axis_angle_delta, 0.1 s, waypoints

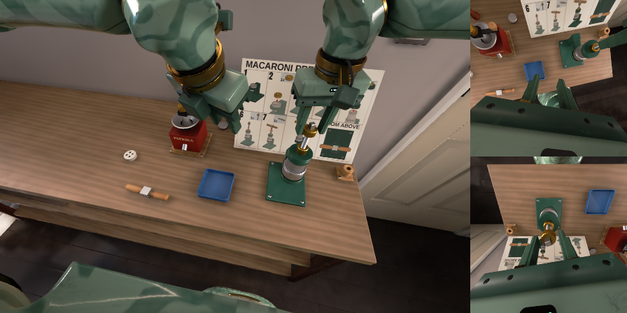R 460 -87 1103, 2 -1 -100, -22 97 -1, 38. L 401 84 1141, 32 -15 -94, -41 -91 0, 35. Base. Camera 135 14 1381, 61 12 -78, 19 -98 0

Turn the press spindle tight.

right position: 0.0 0.0 0.0; rotation: -0.50 -0.23 -0.84 0.3; gripper: 1.3
left position: 0.0 0.1 0.0; rotation: 0.54 0.38 -0.75 0.6
